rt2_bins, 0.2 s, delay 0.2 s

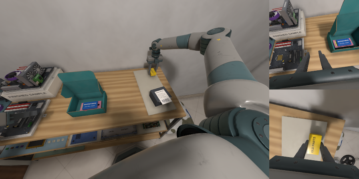R 682 -463 48, 0 -1 -100, -20 -98 1, 49. L 527 389 169, 55 -15 -82, -26 -97 0, 40. Base. Head -24 50. Camera 126 -31 608, 58 -26 -77, -40 -92 0

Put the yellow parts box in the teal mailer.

0 113 152 147 129 129 135 162 128 128 128 128 128 128 176 128 128 128 128 128
